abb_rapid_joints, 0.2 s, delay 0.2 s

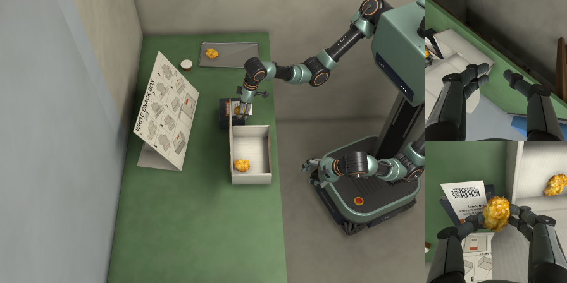R joints 44 -2 79 -3 -110 -65, 652 -224 906, 24 -2 -97, 41 91 8, 38, tips 0 -27 145, 12 28 147, -12 27 146. L joints 21 7 112 37 -103 -71, 556 157 910, 38 -47 -79, 6 87 -49, 25, tips 0 22 145, 12 -20 147, -12 -20 147. Torso joints 641. Base. Camera 1125 788 2368, -17 -53 -83, -92 39 -6
T_ROB_R: MoveAbsJ [44.4,-2.5,79.4,-3.3,-109.8,-65.3], vmax, fine, tool0;
T_ROB_R: g_MoveTo 37.9;
T_ROB_R: Set_thumb [0.0,-27.4,144.7];
T_ROB_R: Set_index [11.5,28.0,146.7];
T_ROB_R: Set_middle [-11.5,27.2,146.3];
T_ROB_L: MoveAbsJ [21.0,7.4,111.7,36.6,-103.3,-70.5], vmax, fine, tool0;
T_ROB_L: g_MoveTo 24.7;
T_ROB_L: Set_thumb [0.0,21.5,145.2];
T_ROB_L: Set_index [11.5,-20.1,146.7];
T_ROB_L: Set_middle [-11.5,-20.4,146.9];
Set_torso [641.0];
Set_base [0.0,0.0,0.0];

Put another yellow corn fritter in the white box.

T_ROB_R: MoveAbsJ [54.6,-11.6,56.9,-11.1,-102.7,-59.3], vmax, fine, tool0;
T_ROB_R: g_MoveTo 22.5;
T_ROB_R: Set_thumb [0.0,-24.2,144.0];
T_ROB_R: Set_index [11.5,25.0,145.7];
T_ROB_R: Set_middle [-11.5,25.7,146.5];
T_ROB_L: MoveAbsJ [20.9,7.4,111.7,36.7,-103.3,-70.5], vmax, fine, tool0;
T_ROB_L: g_MoveTo 24.6;
T_ROB_L: Set_thumb [0.0,21.0,144.6];
T_ROB_L: Set_index [11.5,-20.0,146.8];
T_ROB_L: Set_middle [-11.5,-20.3,146.9];
Set_base [0.0,0.1,0.0];
